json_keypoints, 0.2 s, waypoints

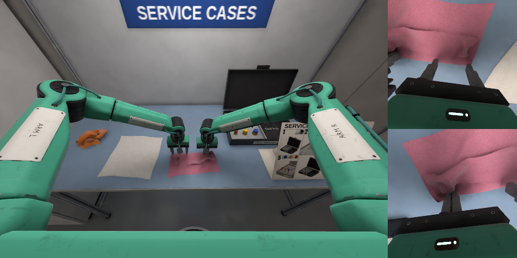R 568 -70 14, 0 -1 -100, -2 100 -1, 2. L 556 81 38, 1 0 -100, -2 100 0, 69. Base. Head 0 46. Camera 136 0 662, 69 0 -72, 0 -100 0
{"right": {"points": [568.3, -68.7, 133.9, 568.4, -80.6, 14.0, 568.0, -58.7, 13.8]}, "left": {"points": [555.0, 81.0, 158.1, 555.0, 125.8, 38.2, 556.7, 37.2, 37.9]}, "base": [0.0, 0.0, 0.000], "head": [0.002, 0.799]}

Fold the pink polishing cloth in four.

{"right": {"points": [568.3, -69.3, 130.0, 568.3, -80.5, 10.1, 568.0, -60.5, 9.9]}, "left": {"points": [554.0, 84.0, 147.2, 554.0, 128.8, 27.3, 555.8, 40.2, 27.0]}, "base": [-0.1, 0.0, 0.000]}
